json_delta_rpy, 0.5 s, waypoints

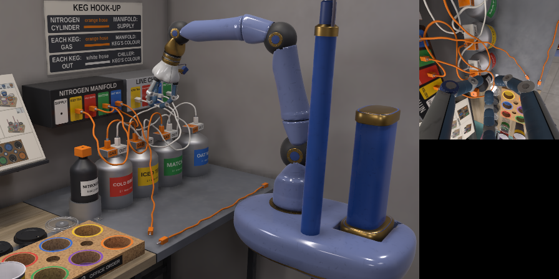R 548 89 380, 36 3 -93, -80 52 -30, 24, tips 0 -21 147, 17 10 146, -18 10 146. Base. Camera -568 1346 702, 56 -79 -26, -81 -58 2

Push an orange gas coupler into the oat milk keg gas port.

{"arm": {"position": {"x": -83.1, "y": 34.0, "z": -19.0}, "rotation": {"roll": 9.6, "pitch": 22.4, "yaw": -18.9}, "thumb": {"thumb_x": 0.0, "thumb_y": -0.1, "thumb_z": -0.5}, "index": {"index_x": 0.2, "index_y": 0.2, "index_z": 0.1}, "middle": {"middle_x": 0.2, "middle_y": 0.7, "middle_z": 0.1}}, "base": {"forward": 0.2, "left": 0.0, "turn_left": 0.0}}
